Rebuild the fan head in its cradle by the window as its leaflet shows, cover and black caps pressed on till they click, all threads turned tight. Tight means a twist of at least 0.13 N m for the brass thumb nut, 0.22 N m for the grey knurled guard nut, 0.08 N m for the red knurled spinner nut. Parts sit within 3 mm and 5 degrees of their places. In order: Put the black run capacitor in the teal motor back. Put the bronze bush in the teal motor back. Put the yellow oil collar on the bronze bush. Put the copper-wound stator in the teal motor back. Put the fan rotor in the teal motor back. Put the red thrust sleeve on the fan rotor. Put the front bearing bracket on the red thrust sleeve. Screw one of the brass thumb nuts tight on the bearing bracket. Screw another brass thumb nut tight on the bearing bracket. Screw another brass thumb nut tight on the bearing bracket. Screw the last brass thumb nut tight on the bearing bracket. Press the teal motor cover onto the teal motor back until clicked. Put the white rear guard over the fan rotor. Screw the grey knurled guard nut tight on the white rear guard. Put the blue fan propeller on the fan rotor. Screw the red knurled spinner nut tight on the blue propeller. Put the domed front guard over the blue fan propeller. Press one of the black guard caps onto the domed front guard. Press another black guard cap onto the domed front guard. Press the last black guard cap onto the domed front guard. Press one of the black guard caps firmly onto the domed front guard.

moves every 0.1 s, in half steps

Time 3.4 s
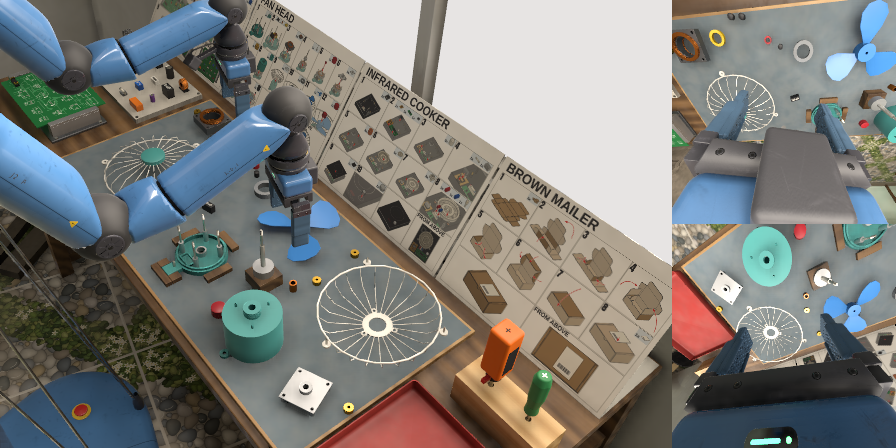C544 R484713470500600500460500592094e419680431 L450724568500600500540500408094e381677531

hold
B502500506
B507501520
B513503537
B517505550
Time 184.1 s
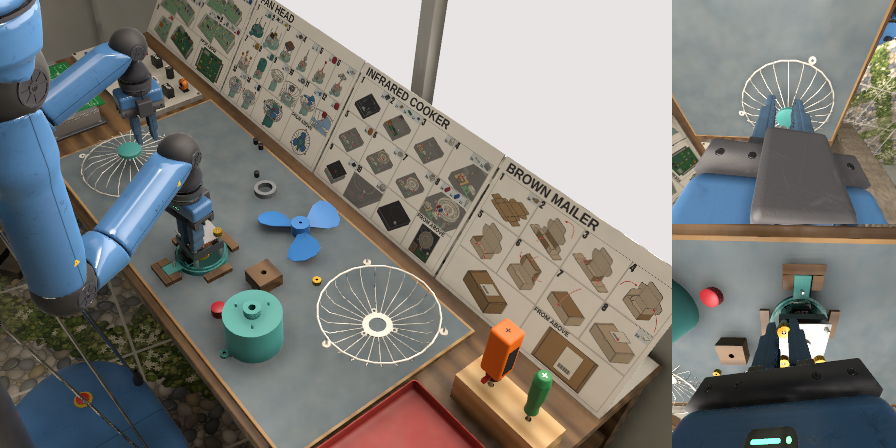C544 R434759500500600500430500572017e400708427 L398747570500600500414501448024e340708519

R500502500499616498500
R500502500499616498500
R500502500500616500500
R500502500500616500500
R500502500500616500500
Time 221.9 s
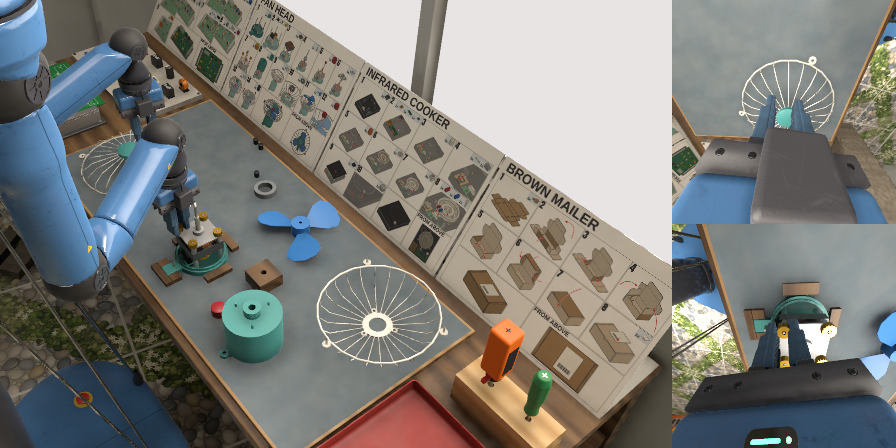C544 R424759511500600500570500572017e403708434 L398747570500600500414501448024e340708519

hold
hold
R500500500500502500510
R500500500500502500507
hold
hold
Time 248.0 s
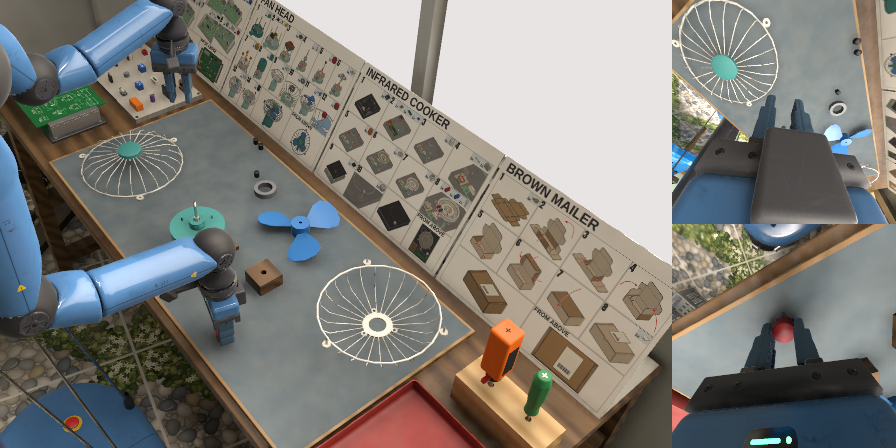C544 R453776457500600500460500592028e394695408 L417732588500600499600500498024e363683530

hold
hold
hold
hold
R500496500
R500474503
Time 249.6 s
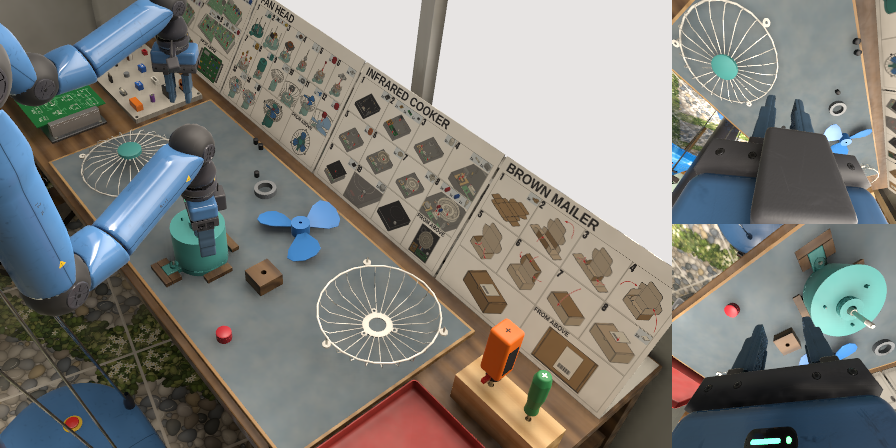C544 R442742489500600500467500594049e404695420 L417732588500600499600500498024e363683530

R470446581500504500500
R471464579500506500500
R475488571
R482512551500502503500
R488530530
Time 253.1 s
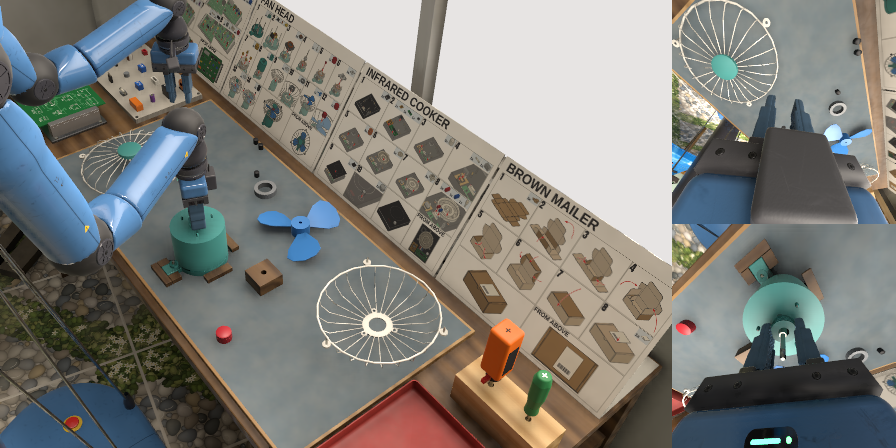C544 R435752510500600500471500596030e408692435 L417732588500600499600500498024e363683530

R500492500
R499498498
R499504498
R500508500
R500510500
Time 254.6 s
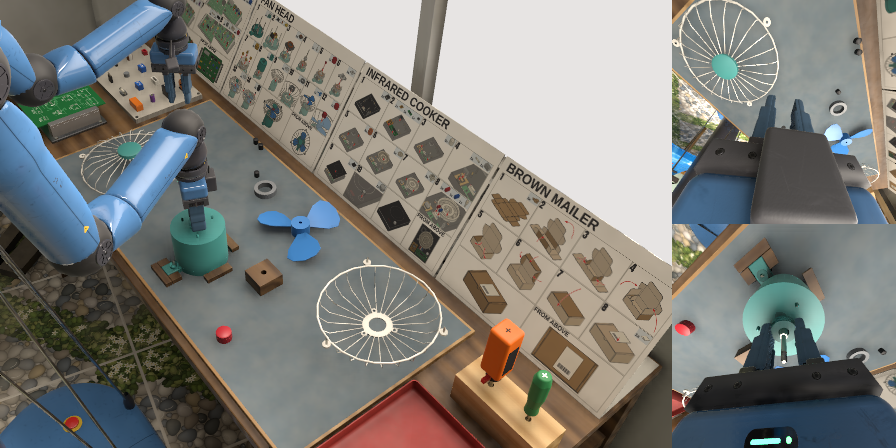C544 R435753510500600500471500596030e408693435 L417732588500600499600500498024e363684530

R500502503
hold
hold
R500502503500500500510
R498502501500500500509
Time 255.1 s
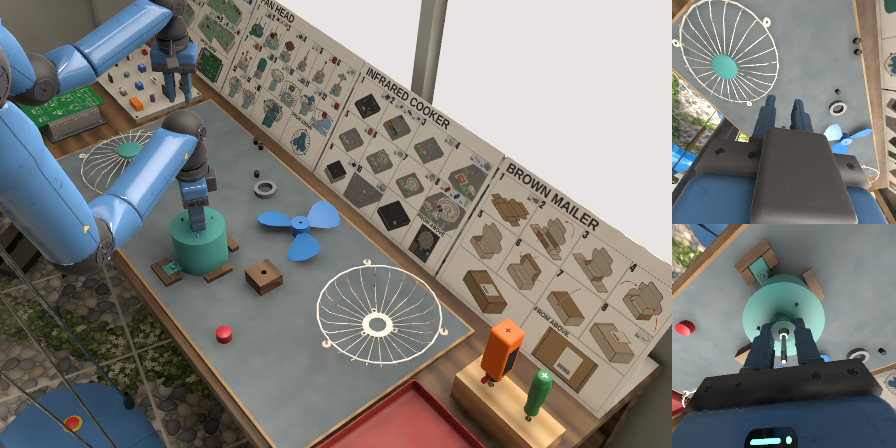C544 R435753510500600501471500596030e408693435 L417732587500600499600500498024e363684530

hold
hold
hold
hold
hold
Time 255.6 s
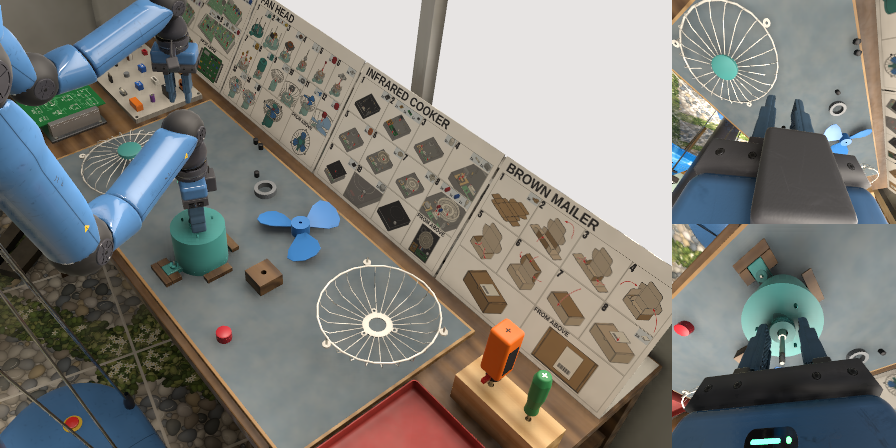C544 R435754510500600500471500596039e408693435 L417732588500600499600500498024e363683530

R500498500
hold
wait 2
R499500498
R499500496500500500461
hold
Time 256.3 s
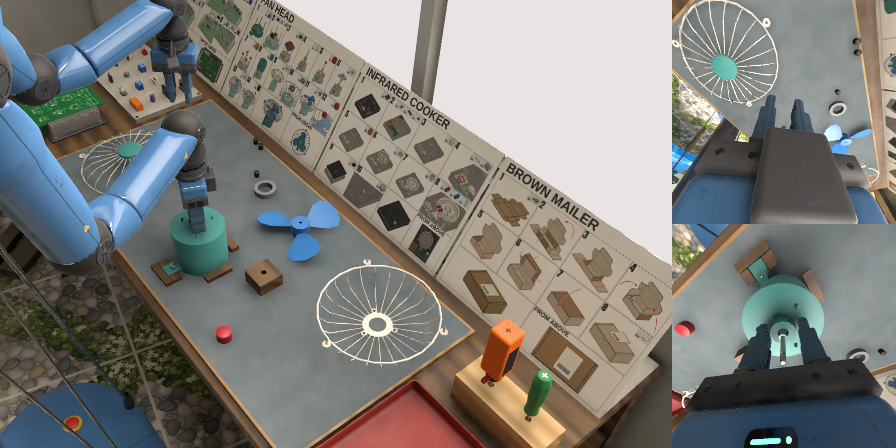C544 R435753510500600500471500596039e407693434 L417732588500600499600500498024e363683530

hold
hold
hold
hold
hold
R500496500
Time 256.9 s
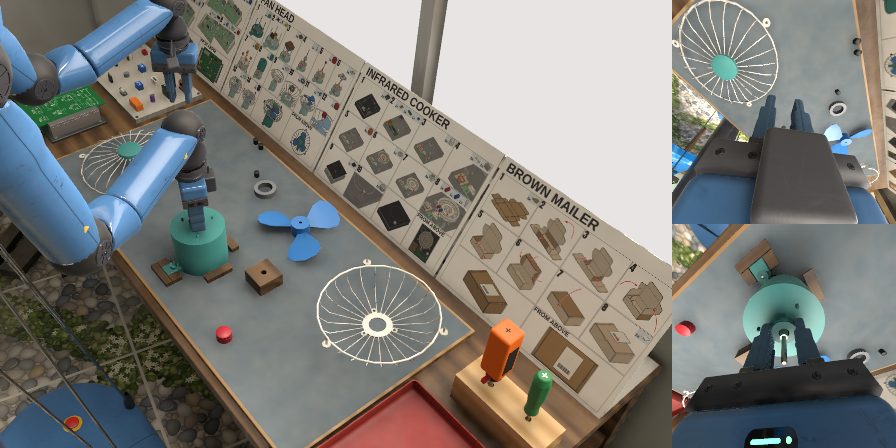C544 R435753510500600500471500596030e407693434 L417732588500600499600500498024e363683530

R500492500
R500492500
R500494500
R500494500
hold
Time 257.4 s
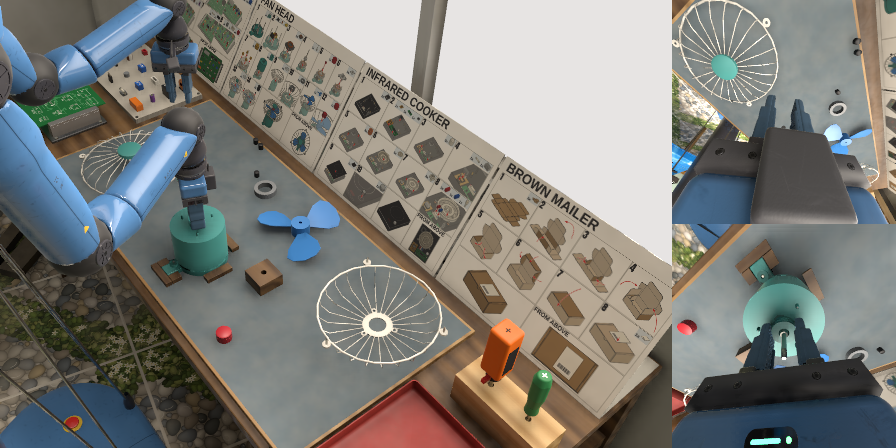C544 R435752510500600500471500596030e407693434 L417732588500600499600500498024e363683530

R500502500
R500504500
R500504500
R500504500500500500510
R500502500500500500509
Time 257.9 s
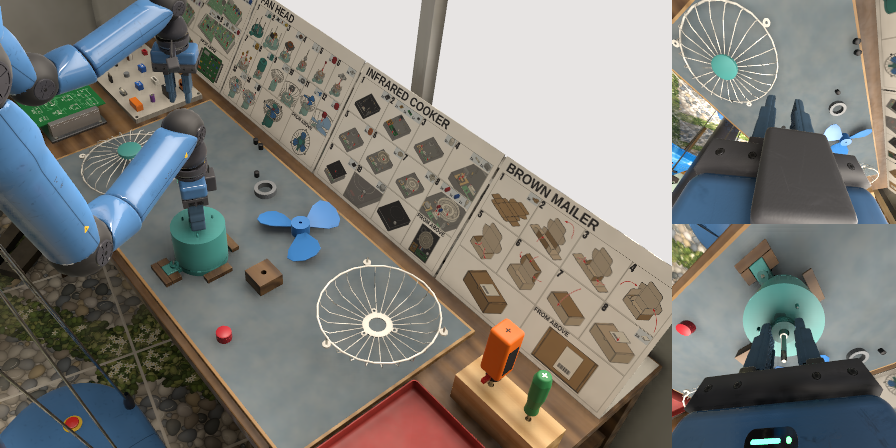C544 R435753510500600500471500596030e408693434 L417732588500600499600500498024e363683530

hold
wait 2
R499500498
hold
R499494498
R500488500
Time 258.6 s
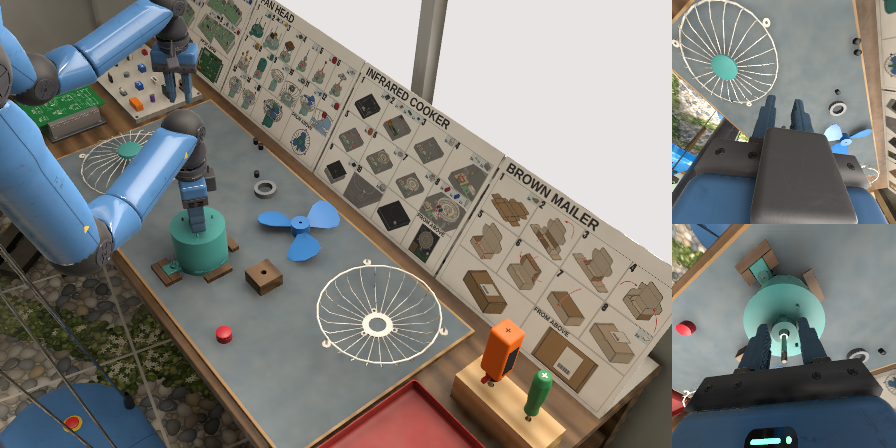C544 R435753510500600500471500596039e407693434 L417732588500600499600500498024e363683530

R500486500
R500486500
hold
hold
R500500500500500500477
hold
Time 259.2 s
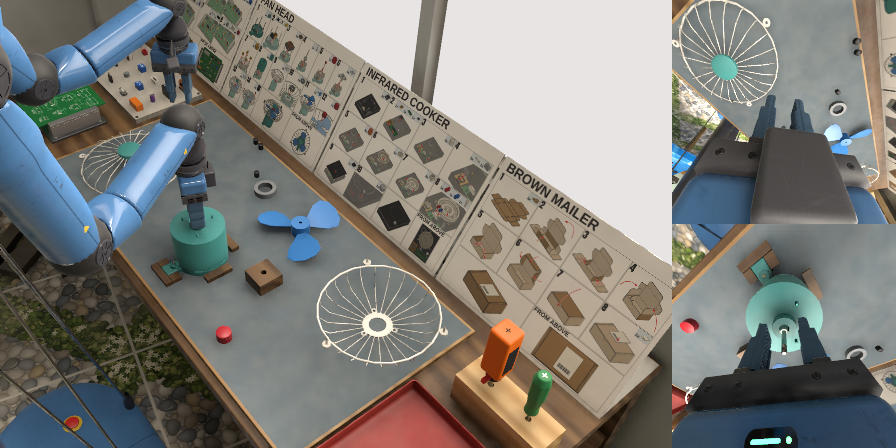C544 R435750510500600500471500596039e407693434 L417732588500600499600500498024e363683530

hold
hold
hold
hold
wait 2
R500502500
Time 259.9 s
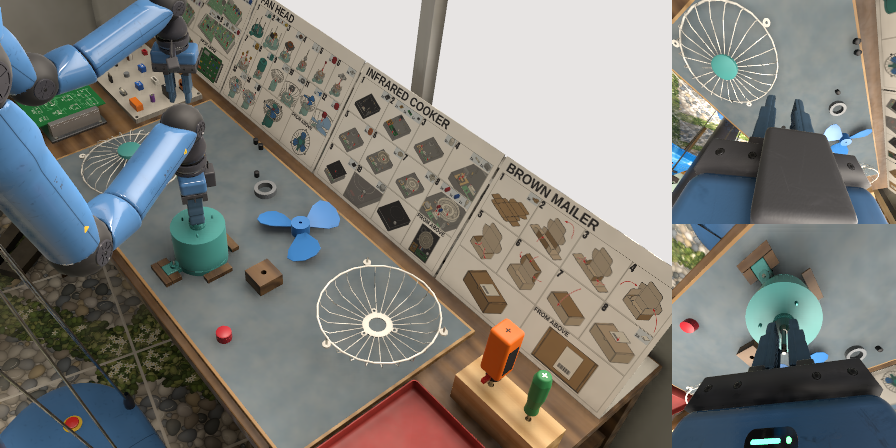C544 R435750510500600500471500596016e407693434 L417732588500600499600500498024e363683530

R500508500
R500512500
R499514498
R499518498
R499522498 L501502502
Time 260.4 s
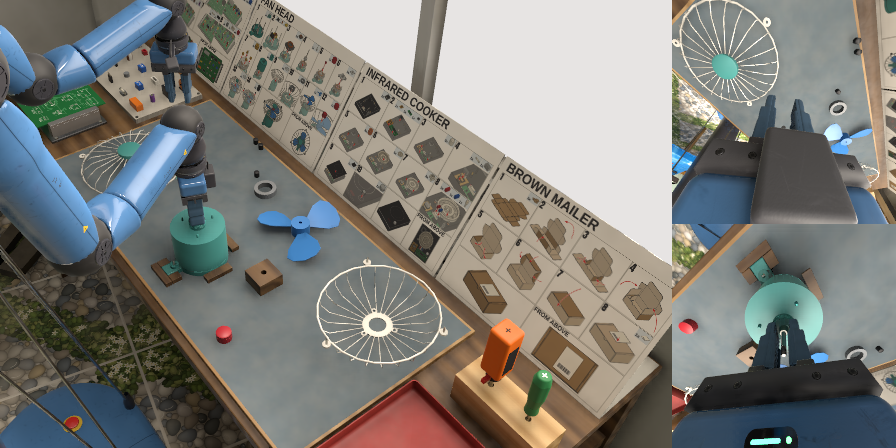C544 R435751510500600500471500596016e408692435 L416732587500600499600500498024e363683530

R500524500
R500524500
hold
hold
hold
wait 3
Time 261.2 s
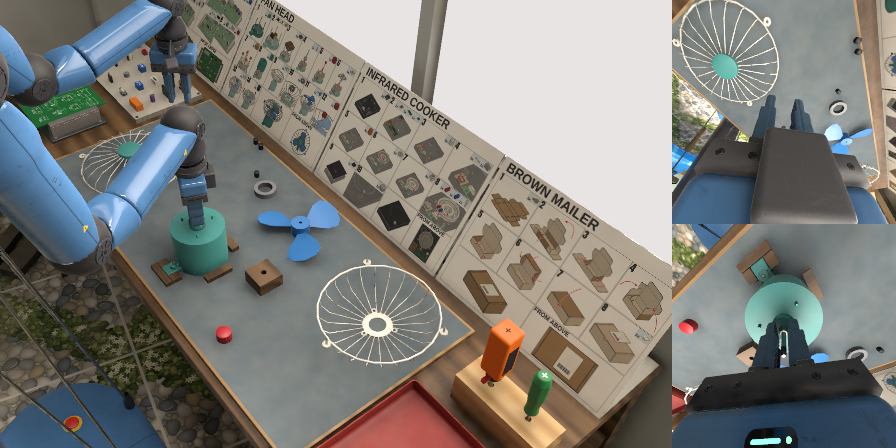C544 R435751510500600500471500596016e408692435 L416732587500600499600500498024e363683530

R501506502
R500508500500500500514
R500504500
R499498498
R499496498
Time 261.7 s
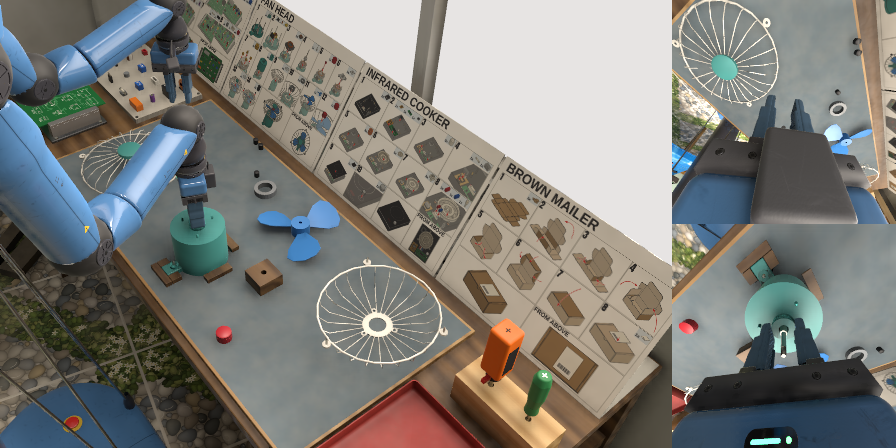C544 R435751510500600500471500596030e408693435 L417732588500600499600500498024e363684530

hold
R500498500
hold
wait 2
R500470500
R500442500
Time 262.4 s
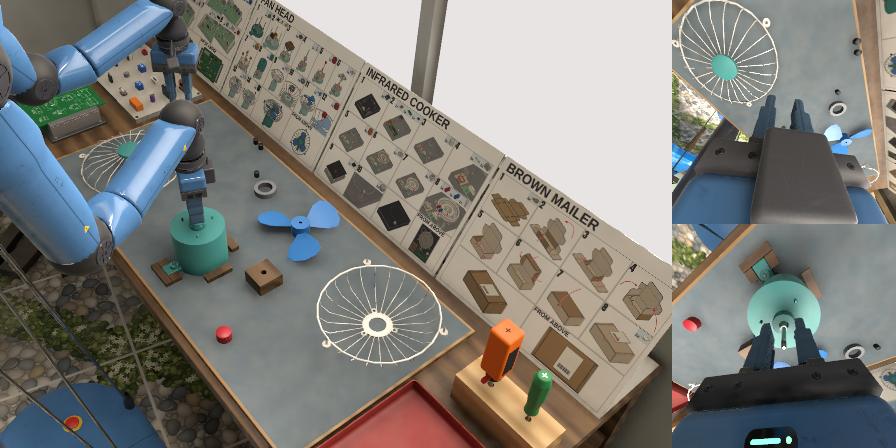C544 R435746510500600500471500596030e407693434 L417732588500600499600500498024e363684530

R502428499
R505430496500500500480
R512450490500508500500
R523478481500520500500
R541502467498534501500
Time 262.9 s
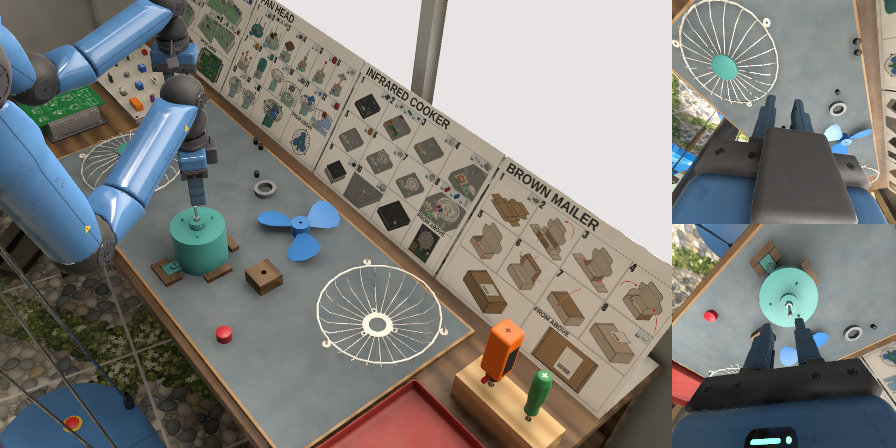C544 R439733507500600501482499598023e408692435 L417732588500600499600500498024e363684530

R557516456498548501500
R568526448500564500500
R576530441500576500500
R579532439500580500500
R576532439499580498500
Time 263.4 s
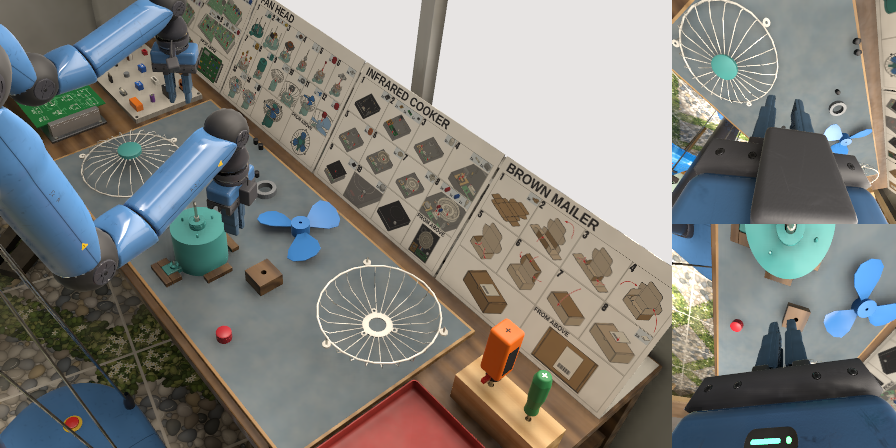C544 R459741491499600500547500588010e411693428 L417732588500600499600500498024e363684530

R576530439499580498500
R579530442499582498500
R579532442499582498500
R578532440500580497500
R579530439500580497500
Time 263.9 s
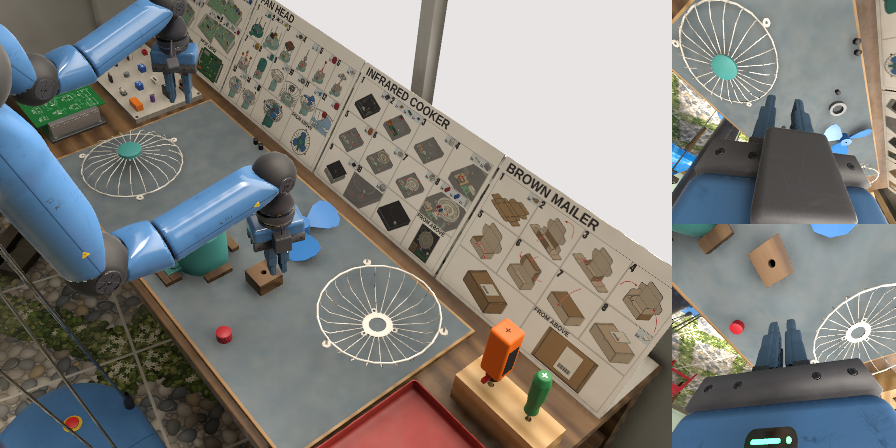C544 R480750474500600500595500530010e416693425 L417732588500600499600500498024e363684530

R580530441499580498500
R579530442499582498500
R578530440500582500500
R579530442500580500500
R577530443499578498500
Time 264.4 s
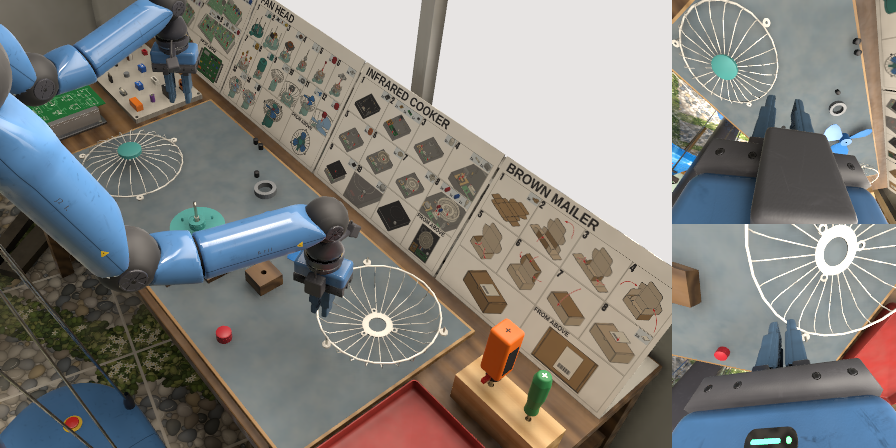C544 R501759457499600501589501454010e428690425 L417732588500600499600500498024e363684530

R567530449499562498500
R553528460499542498500
R532528477500522497500
R515528490
R504516499499500498500
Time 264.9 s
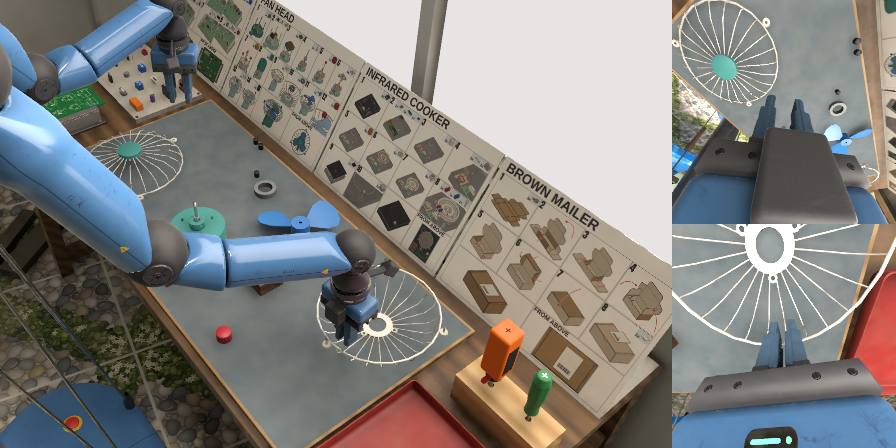C544 R511767449499600501572501431010e438686425 L417732588500600499600500498024e363684530

hold
R498500501
hold
R500502500
R500512500
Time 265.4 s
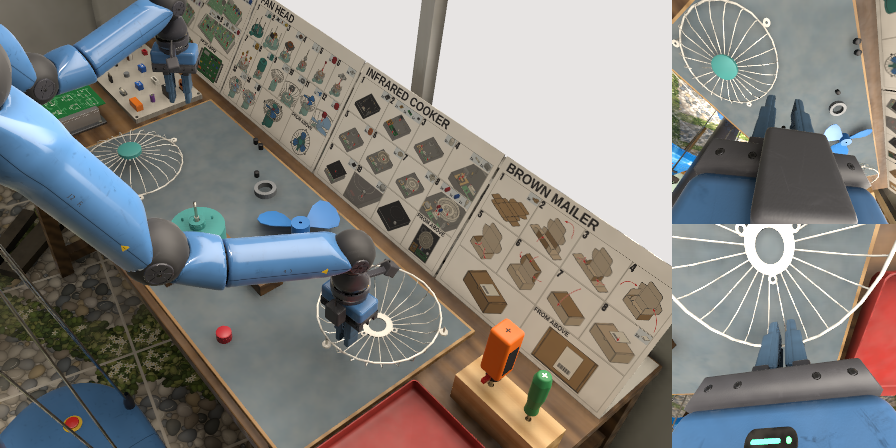C544 R511768450500600500573500431010e439686425 L417732588500600499600500498024e363684530

R498526501
R498536501
R500538500
R501532502
R500524500
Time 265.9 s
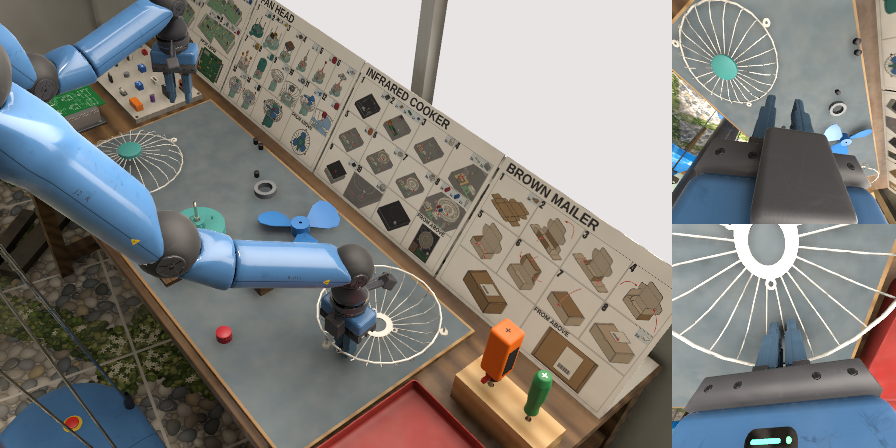C544 R511777450500600500573500431010e443683427 L417732588500600499600500498024e363684530

R500512500
hold
hold
R499500498500500500490
hold
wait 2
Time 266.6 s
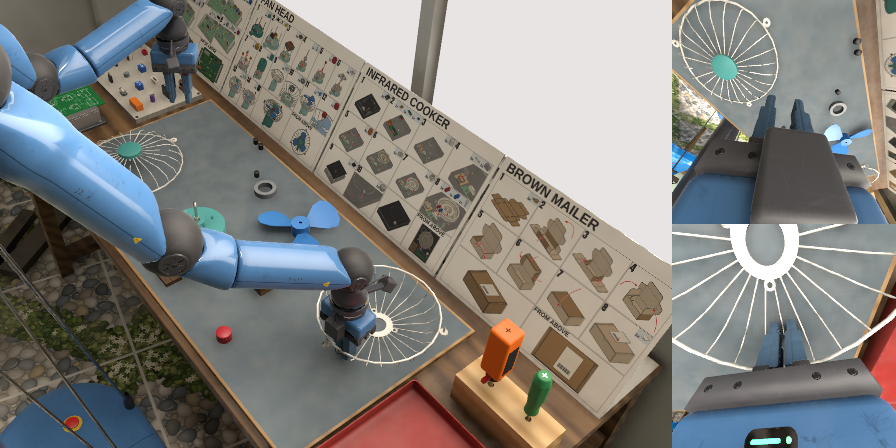C544 R511778450500600500573500431004e444683427 L417732588500600499600500498024e363684530

hold
hold
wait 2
R495476504
R489454506
R473442514502492499500
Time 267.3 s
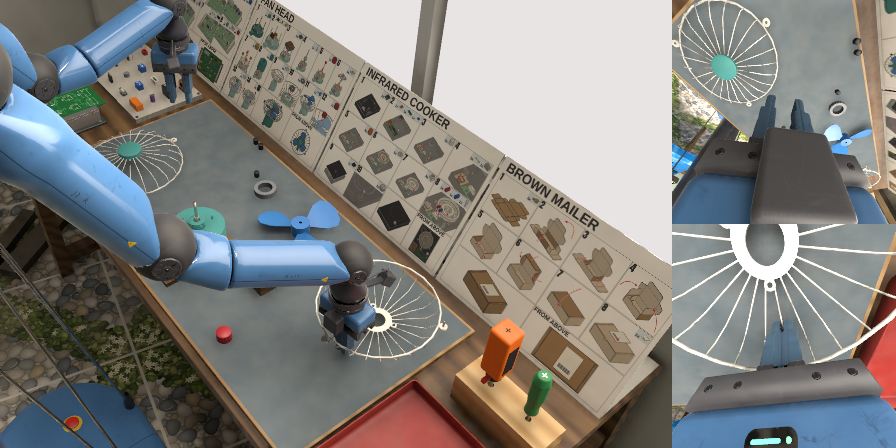C544 R510773450500600500573500431003e440685426 L417732588500600499600500498024e363684530

R450440524500482500500
R437440533500476500500
R430438538500470500500
R428440538500468500500
R428440538501468502500
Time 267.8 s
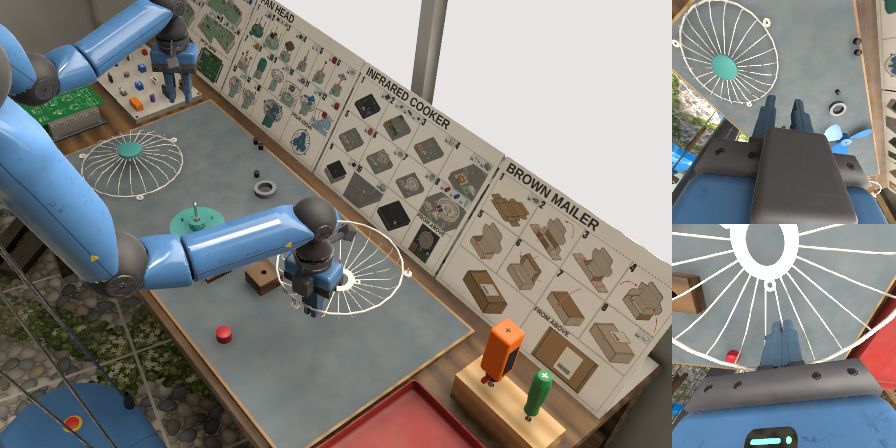C544 R494756459501600500587499451003e422692424 L417732588500600499600500498024e363683530

R428440538501468502500
R428440538500468500500
R428440538500468500500
R426440539501466502500
R423448541501466502500
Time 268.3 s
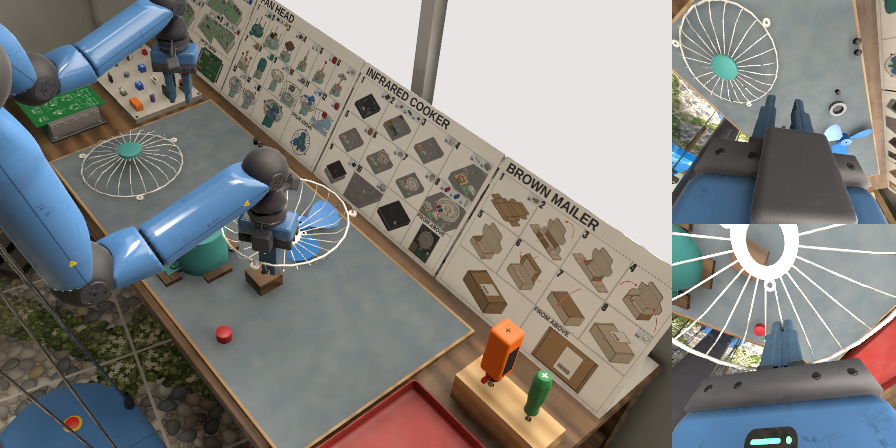C544 R474740470501600500598499480003e411694421 L417732588500600499600500498024e363683530

R420460544501466502500
R415474548501464502500
R412488547501464502500
R413496545501464502500
R419500542501466502500
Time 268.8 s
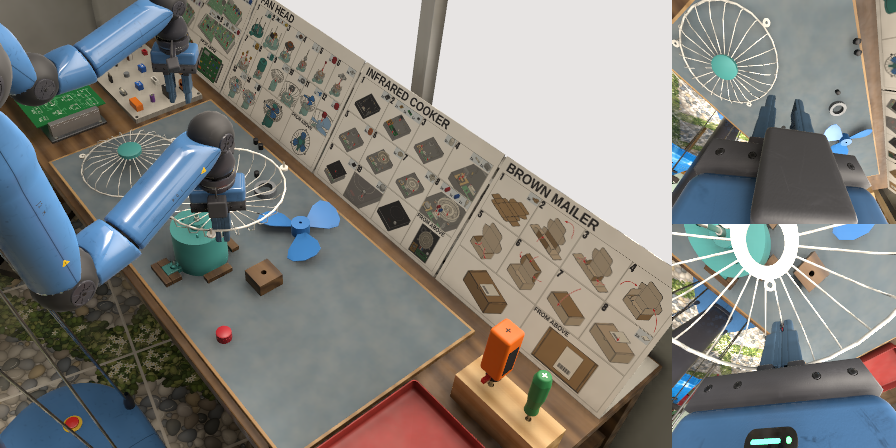C544 R451734482501600499599499514003e405695420 L417732588500600499600500498024e363683530

R437510533501476502500
R459522523501486502500
R480544513
R492560506
R498554501
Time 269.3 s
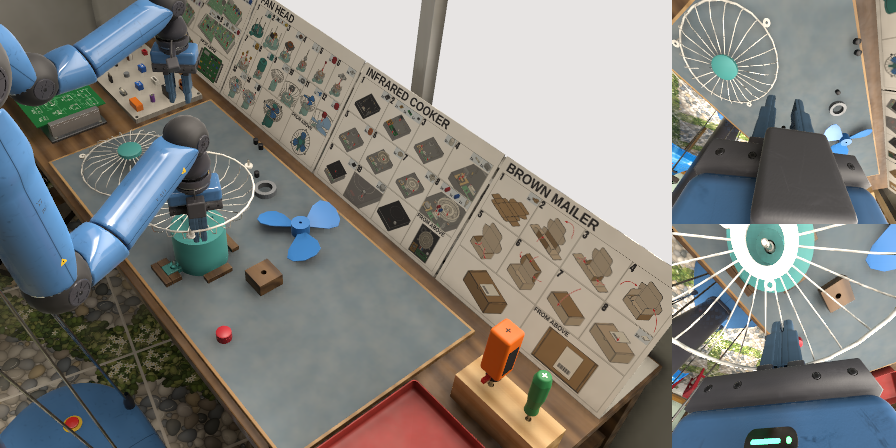C544 R441743488500600499597500526003e403695419 L417732588500600499600500498024e363684530

R500538500
R500520500
hold
hold
hold
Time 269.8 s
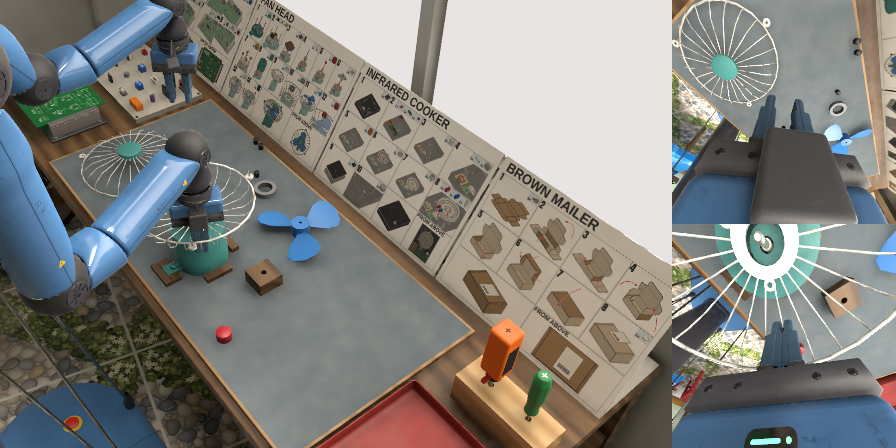C544 R441748488500600499597500526003e403695418 L417732588500600499600500498024e363684530

R500500500503498500500
R503504500503496500500
R503506500503496500500
R501508502
R500510500
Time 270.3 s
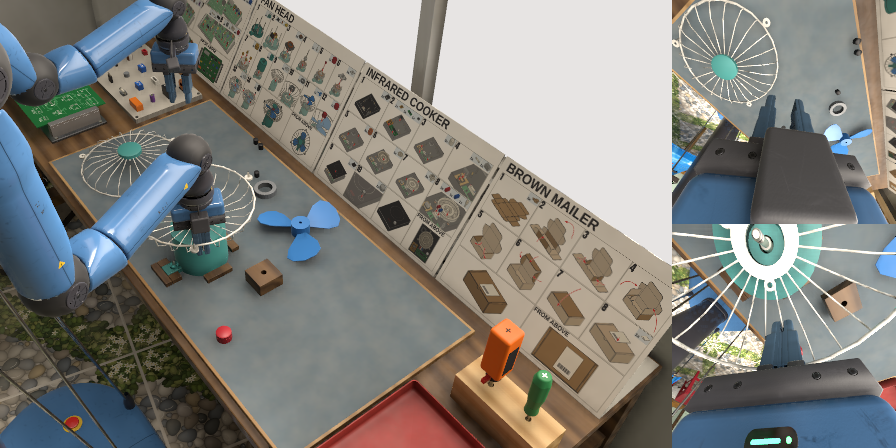C544 R441750488500600501596500528003e402695418 L417732588500600499600500498024e363684530

R500508500
R500508500
R500508500
R499508498
R500508500
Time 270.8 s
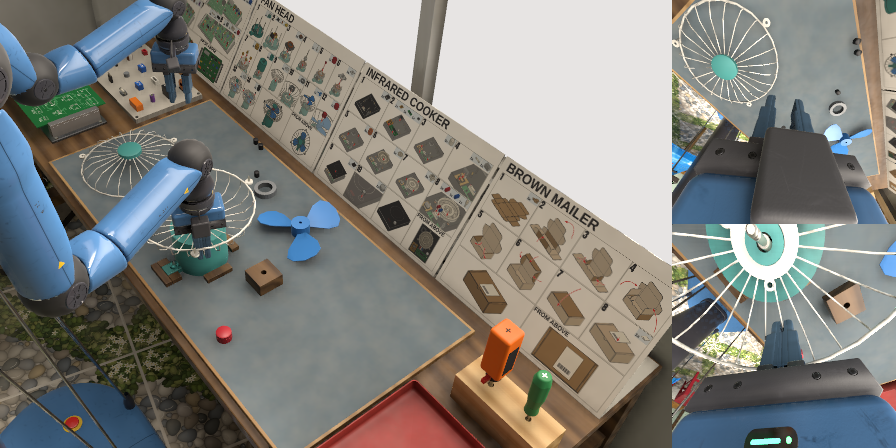C544 R441753488500600501596500528003e402695417 L417732588500600499600500498024e363684530

R500508500
R500506500
R500506500
R498502501
hold
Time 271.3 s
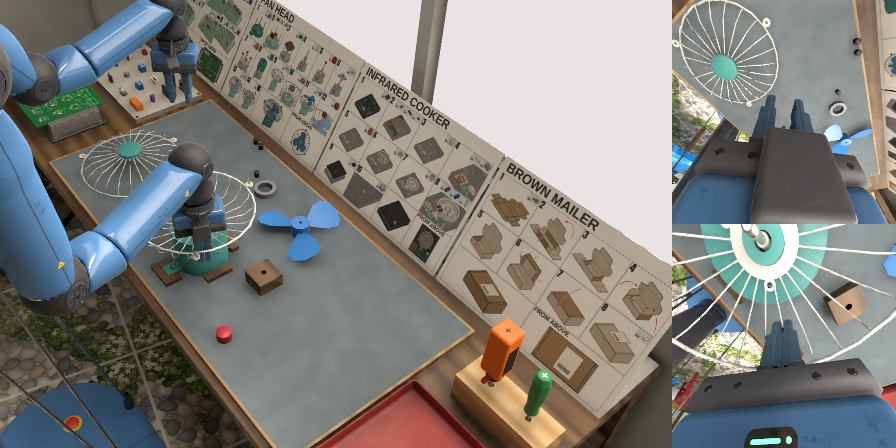C544 R441755488500600501596500528003e402695417 L417732588500600499600500498024e363684530

hold
R500500500500498500510
R500500500500498500507
hold
hold
R500496500 L504500499500500500540
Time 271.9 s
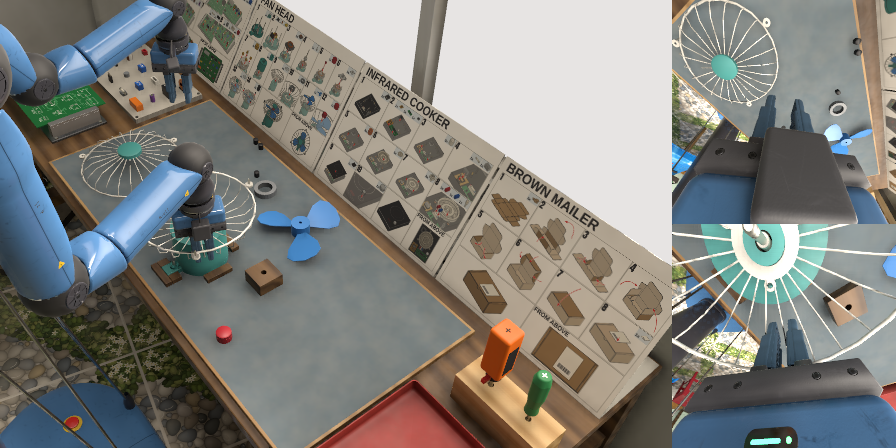C544 R441755488500600501596500529010e402695418 L417732588500600499600500498024e363684530

R500472500 L524498488500498500540
R500448500 L548496474500494500540
R502434499 L570496462500492500540
R506432498 L581496458500492500529
R519448498500504500500 L587496455500492500500
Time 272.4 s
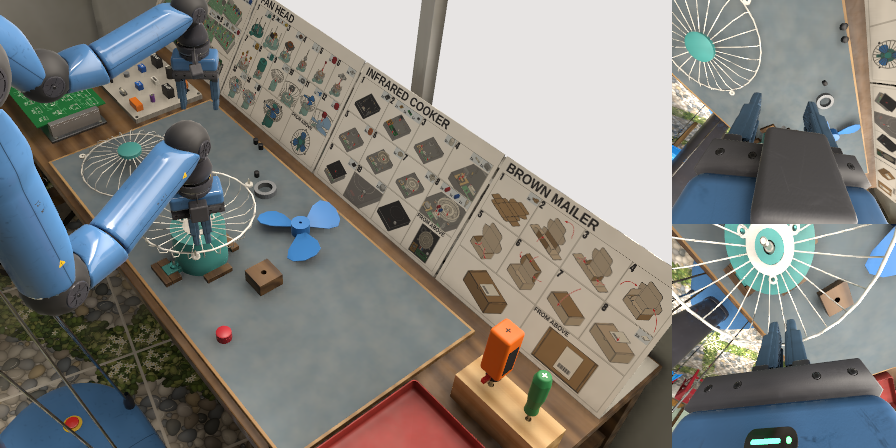C544 R442741488500600501596499529010e403695418 L431732580500600499600500503067e370680529

R536468497500506500500 L589496454500492500500
R562480497500512500500 L587496455502490499500
R583488495498518501500 L587494458502490499500
R593490492498522501500 L586494457500492500500
R598490491499522498500 L580496459500492500500
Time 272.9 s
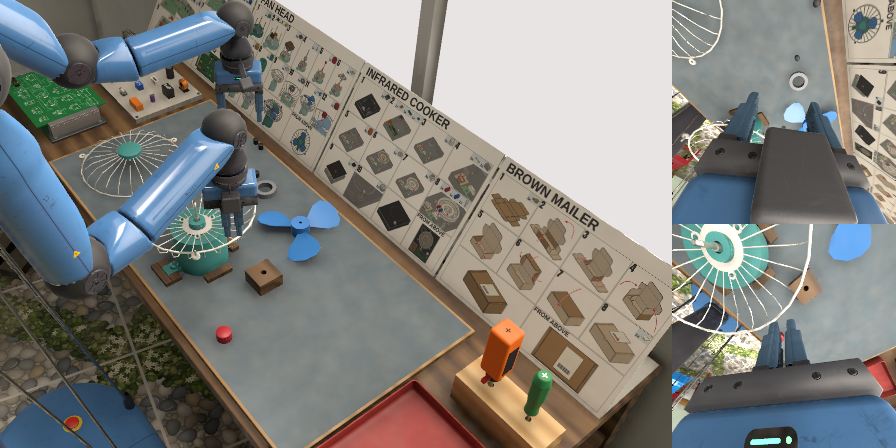C544 R460735486499600501599500515010e410694426 L455731568499600500599501512068e386671528

R596490492499522498500 L560498470
R595490490500522500500 L536496481500496497500
R595488490500522500500 L517496492
R595488493499522498500 L503498497
R590490494500522497500
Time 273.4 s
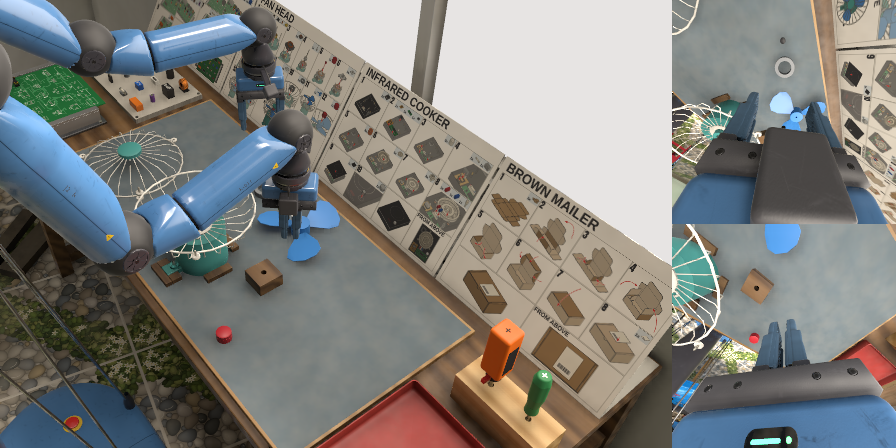C544 R487733484499600500600501494010e426689434 L465730563500600500599500515068e393665527

R585490494500520497500
R565492494499514498500
R540494496500510500500
R519498498
R504498499
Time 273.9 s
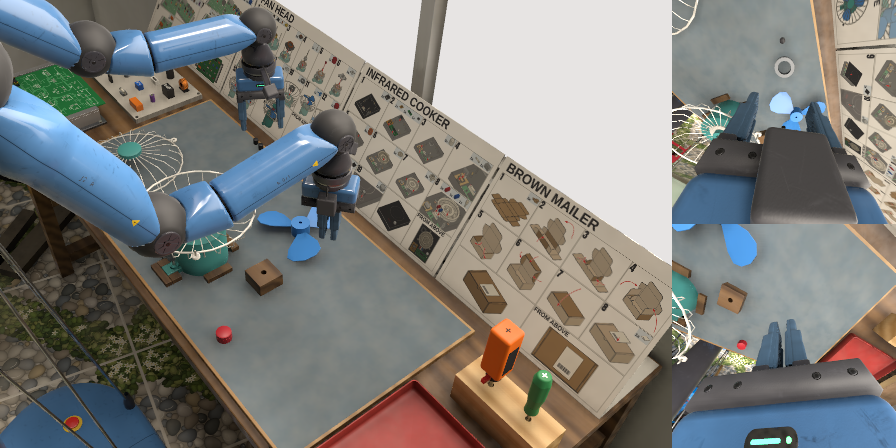C544 R502731482499600500598501482010e437684437 L465730563500600500599500515068e393665527

hold
hold
hold
hold
hold
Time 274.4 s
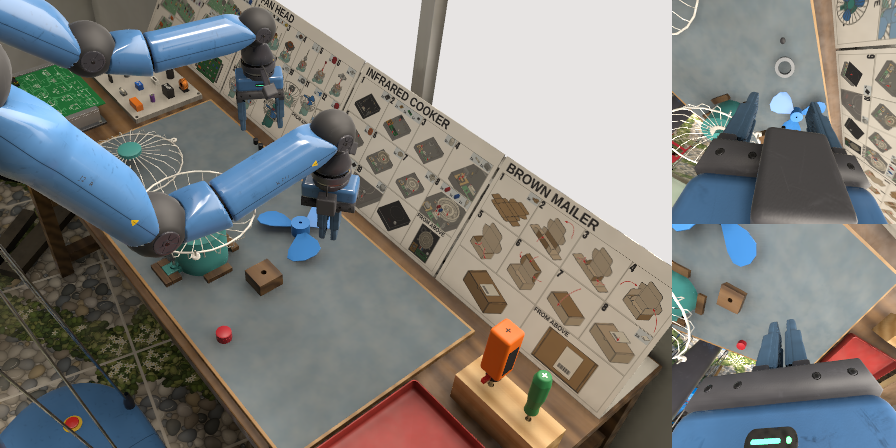C544 R502731482500600500598500482010e436684437 L464730563500600500599500515068e393665527

L501500502
hold
hold
hold
R500502500 L499502498
R500512500e500512500 L499512498e501510502
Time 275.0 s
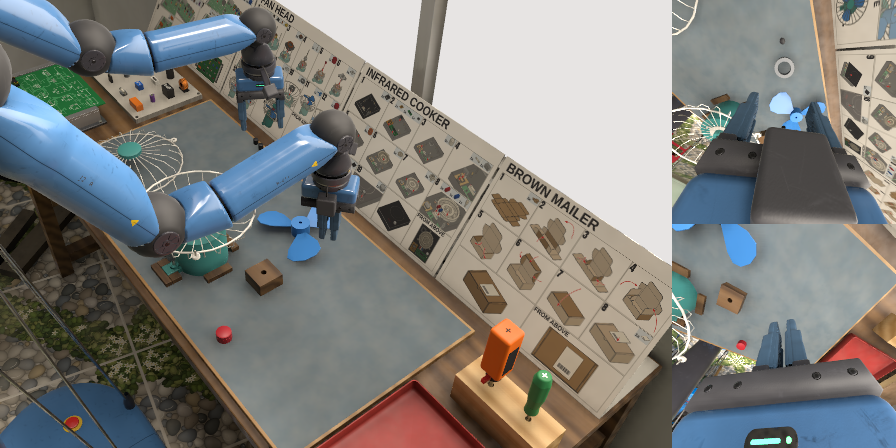C544 R502732482500600500598500482010e436684437 L465731563500600500599500515068e393665527

R500524500e500528500 L500526500e501526502
R500536500e500540500 L500536500e501538502
R500546500e497542500 L500546500e501540502
R500550500e497542500 L500550500e501538502
R499548498e497542500 L500546500e501538502
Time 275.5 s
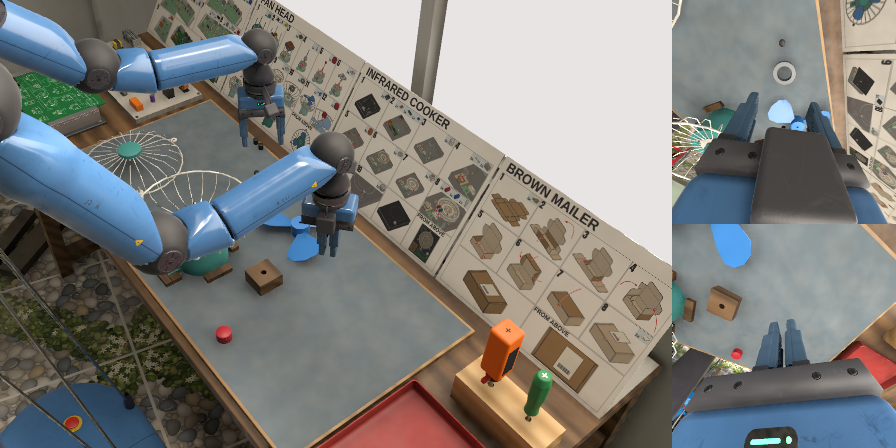C544 R502744482500600500598500482010e436694437 L465743563500600500599500515068e393674527

R499542498e500540500 L500540500e501538502
R500536500e500540500 L499536498e500538500
R500534500e500540500 L499536498e500540500
R500536500e500540500 L500538500e500540500
R500538500e500540500 L500538500e500540500
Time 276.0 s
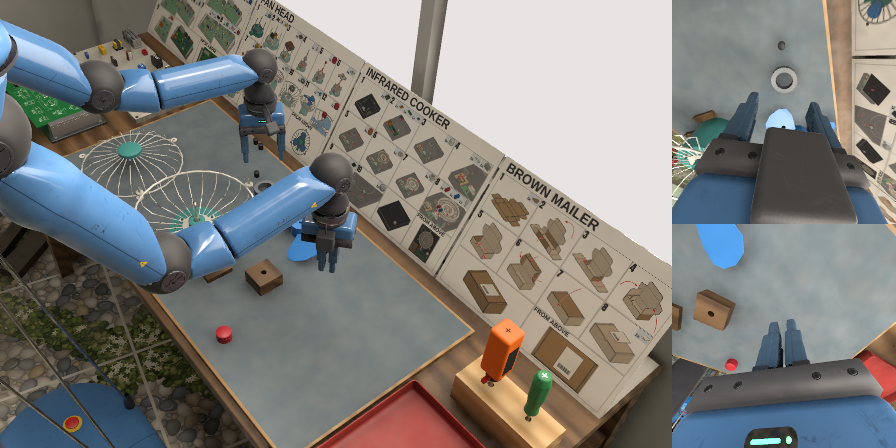C544 R502755482500600500598500482010e436705437 L465754563500600500599500515068e393685527

R500540500e500540500 L500538500e501538502
R499538498e498540501 L498538501e501538502
R499538498e498540501 L498538501e500538500
R500538500e500540500 L499536498e500538500
R498532501e500538500 L499532498e500538500
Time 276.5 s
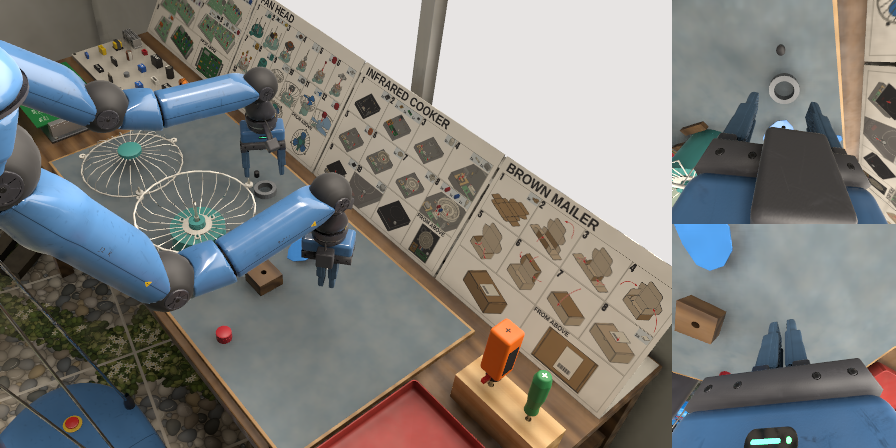C544 R502766482500600500598500482010e436716437 L465765563500600500599500515068e393696527

R498520501e501534502 L500520500e500536500
L500508500e500520500
hold
hold
hold
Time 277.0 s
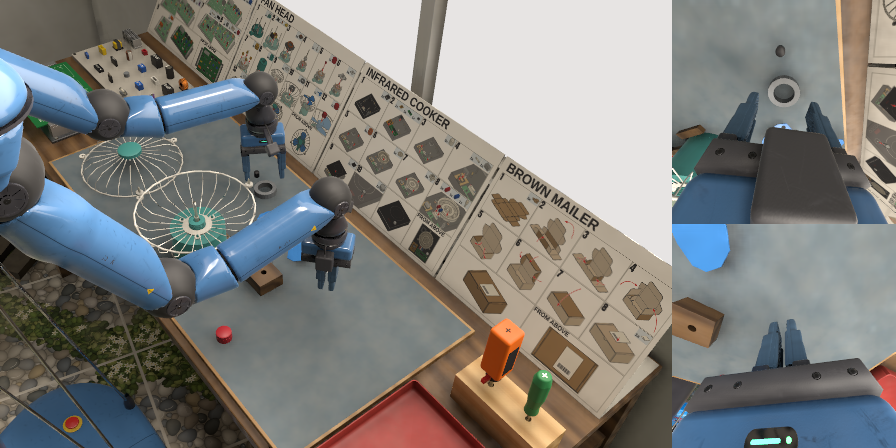C544 R502767482500600500598500482010e436720437 L465766563500600500599500515068e393700527

hold
L500512500
L500526500498502501500
L499536498
L498538501
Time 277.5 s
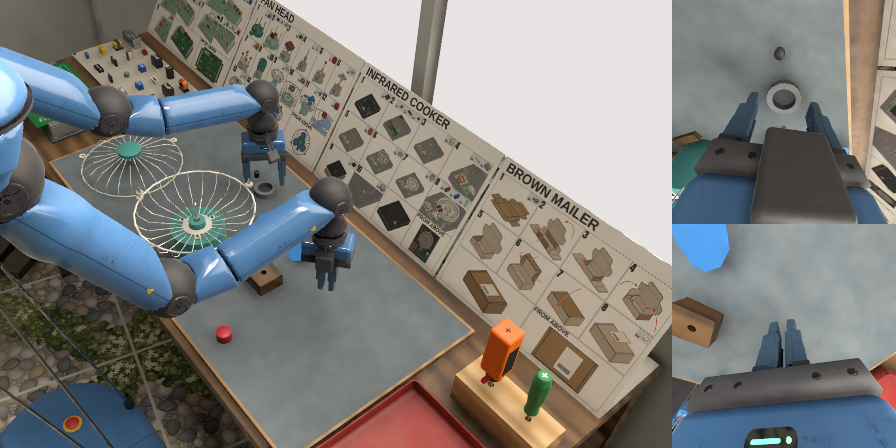C544 R502767482500600500598500482010e436720437 L464773563499600499599501514068e394699528

L500532500
L500522500
L499512498
hold
hold
L500500500500500500460
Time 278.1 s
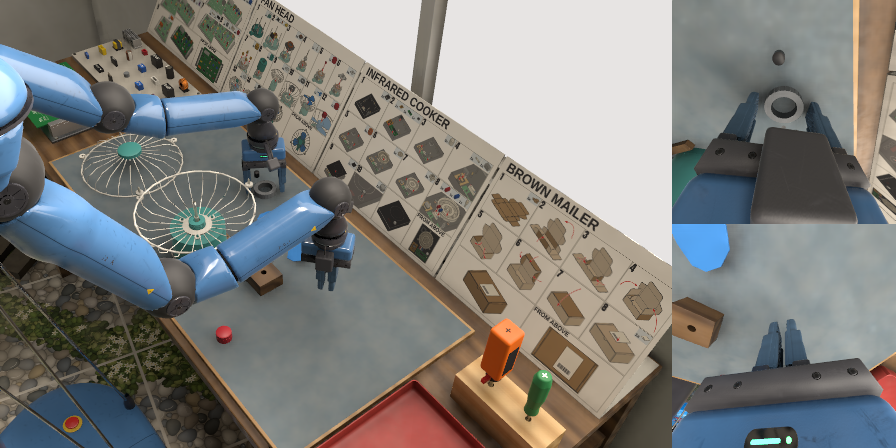C544 R502767482500600500598500482010e436720437 L465777563500600499599500514068e396697529

L500500500500500500460
L500500500500500500460
hold
hold
L500498500500500500460
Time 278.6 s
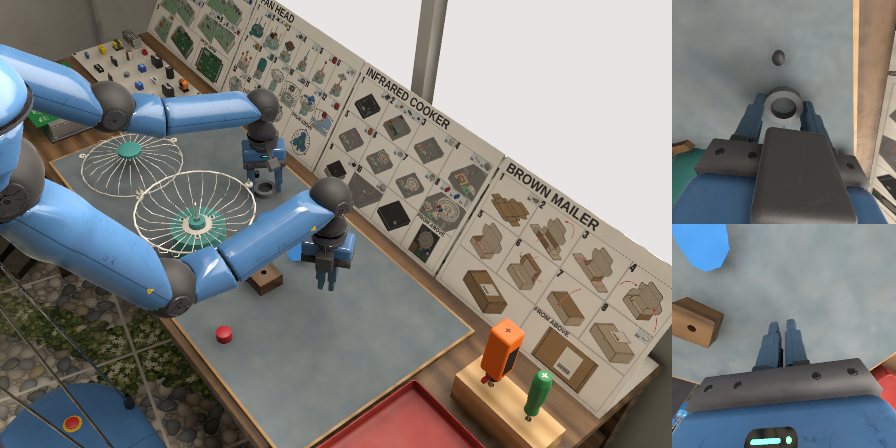C544 R502767482500600500598500482010e436720437 L465777563500600499599500514050e396697529

L499500498500500500490
L499500498500500500490
L500500500500500500490
hold
hold
